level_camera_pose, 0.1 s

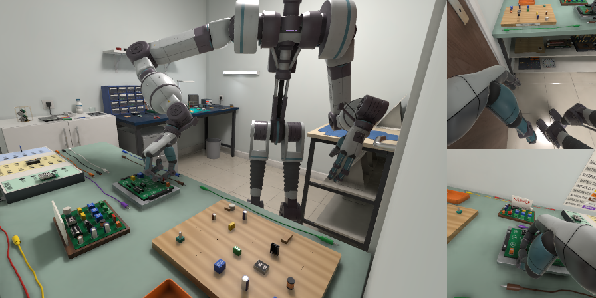R -202 341 693, 17 94 -30, -78 -6 -62, 0, tips 25 48 133, 28 67 135, 9 56 78. L 448 326 838, -22 88 42, 33 -34 88, 119, tips 21 14 152, 30 -130 154, 6 -130 154. Base. Camera 376, 1 31 95, 100 -2 0
R450585423517594470422494438000t500500500i500500500m500500500 L612582459478588542533466588119t500500500i500500500m500500500 B500500500

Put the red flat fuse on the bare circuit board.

R450586423t502509496i501492495 L612582460
